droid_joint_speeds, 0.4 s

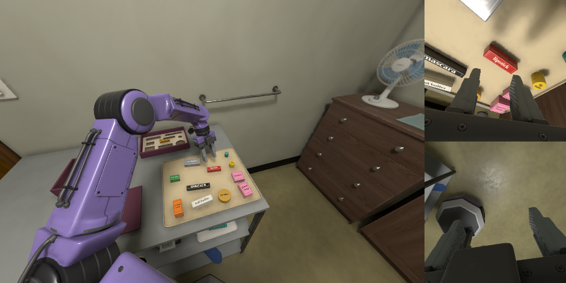R joints 153 -1 -41 78 48 -98 -10, 486 -470 304, 0 0 -100, 0 -100 0, 94. L joints 130 13 6 75 29 -81 -102, 562 238 94, -18 -32 -93, 88 -47 -1, 43. Torso joints 651. Base. Camera 128 34 596, 70 31 -65, 40 -92 0

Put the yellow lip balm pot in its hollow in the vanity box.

[0.00, 0.00, 0.00, 0.00, 0.00, 0.00, 0.00, 0.00, -0.43, -0.32, 0.19, -0.65, 0.16, -0.09, 0.50, 0.54, 0.000, 0.000, 0.000, 0.000]
